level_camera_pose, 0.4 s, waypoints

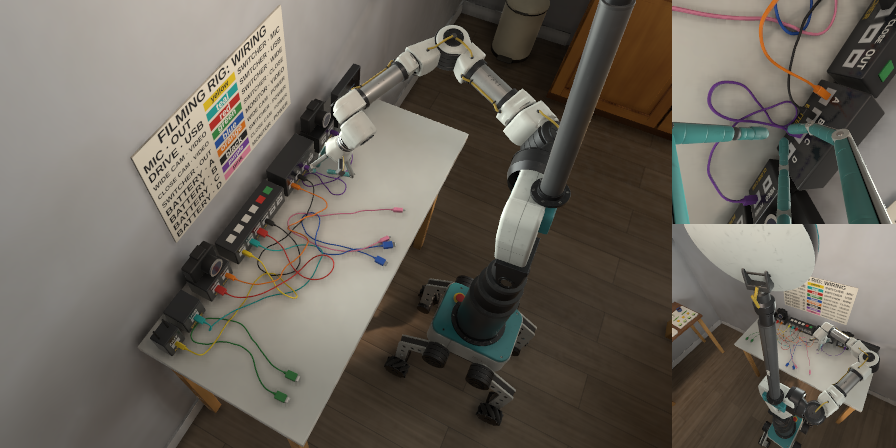R -53 1308 1033, -42 88 22, -78 -48 40, 24, tips 0 -29 167, 12 7 199, -12 7 200. Base. Camera 1367, 0 85 53, 100 0 0
R487827508458588522422452540024t500500500i500500500m500500500 B500500500

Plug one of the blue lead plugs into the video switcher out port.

R498821494470589535442455568024m499500500
